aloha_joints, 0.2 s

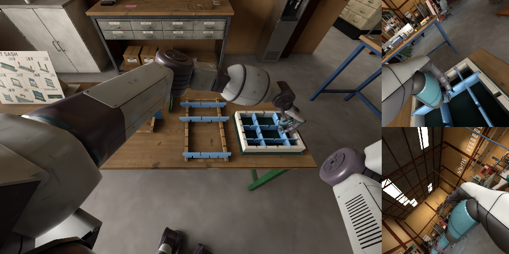R joints 79 13 9 134 -59 -78 72, 513 -531 1575, 75 -64 15, -66 -69 30, 119, tips 21 -14 152, 30 130 154, 6 130 155. L joints 99 8 -100 70 82 -35 -4, 767 -247 812, 4 -2 -100, -38 92 -4, 1, tips 22 -46 153, 33 -68 154, 10 -67 155. Torso joints 475. Base. Head 24 55. Camera 185 29 1426, 53 23 -82, 41 -91 0
[1.735, 0.138, -1.750, 1.228, 1.426, -0.610, -0.067, 0.01, 0.022, -0.046, 0.153, 0.033, -0.068, 0.154, 0.010, -0.067, 0.155, 1.377, 0.235, 0.156, 2.339, -1.031, -1.356, 1.250, 1.00, 0.021, -0.014, 0.152, 0.030, 0.130, 0.154, 0.006, 0.130, 0.155, 0.475, 0.000, 0.000, 0.000, 0.418, 0.958]

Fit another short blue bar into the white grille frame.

[1.732, 0.137, -1.753, 1.224, 1.424, -0.605, -0.068, 0.00, 0.022, -0.060, 0.148, 0.032, -0.061, 0.152, 0.008, -0.059, 0.151, 1.378, 0.235, 0.155, 2.339, -1.031, -1.357, 1.250, 1.00, 0.021, -0.014, 0.152, 0.030, 0.130, 0.154, 0.006, 0.130, 0.155, 0.475, 0.000, 0.000, 0.000, 0.417, 0.959]
